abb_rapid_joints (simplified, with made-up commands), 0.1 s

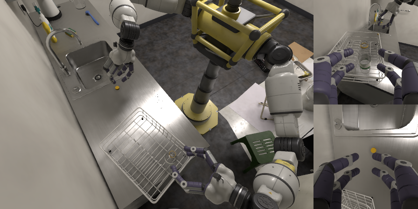R joints 107 39 -95 108 81 -90 -108, 760 -269 152, 38 -12 -92, -92 5 -39, 44, tips 30 -35 234, 29 34 235, -29 35 234, -29 -35 234. L joints 53 47 -23 75 -63 86 -146, 821 409 196, 18 -91 -37, -97 -22 6, 84, tips 30 54 234, 29 -55 234, -29 -55 234, -29 55 234. Torso joints 612. Camera 1032 468 1024, -33 -40 -86, -76 64 0
T_ROB_R: MoveAbsJ [107.0,39.4,-95.1,107.6,80.6,-89.6,-107.8], v10, fine, tool0;
T_ROB_R: g_MoveTo 43.8;
T_ROB_R: Set_thumb [29.7,-35.0,234.1];
T_ROB_R: Set_index [29.5,34.4,234.7];
T_ROB_R: Set_middle [-29.5,34.6,234.5];
T_ROB_R: Set_ring [-29.5,-34.9,234.5];
T_ROB_L: MoveAbsJ [53.1,47.2,-22.9,75.2,-63.1,86.3,-146.2], v10, fine, tool0;
T_ROB_L: g_MoveTo 83.5;
T_ROB_L: Set_thumb [29.9,54.3,234.0];
T_ROB_L: Set_index [29.5,-54.8,234.2];
T_ROB_L: Set_middle [-29.5,-55.4,234.5];
T_ROB_L: Set_ring [-29.5,55.0,234.0];
Set_torso [612.2];

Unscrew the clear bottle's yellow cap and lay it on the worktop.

T_ROB_R: g_MoveTo 43.9;
T_ROB_R: Set_thumb [29.7,-35.5,234.1];
T_ROB_R: Set_index [29.5,34.3,234.8];
T_ROB_R: Set_middle [-29.5,34.1,234.5];
T_ROB_R: Set_ring [-29.5,-34.2,234.4];
T_ROB_L: MoveAbsJ [53.5,50.0,-21.3,75.8,-62.2,86.7,-144.2], v300, fine, tool0;
T_ROB_L: g_MoveTo 84.3;
T_ROB_L: Set_thumb [29.9,54.6,234.1];
T_ROB_L: Set_index [29.5,-55.3,234.2];
T_ROB_L: Set_middle [-29.5,-55.6,234.5];
T_ROB_L: Set_ring [-29.5,55.3,234.1];
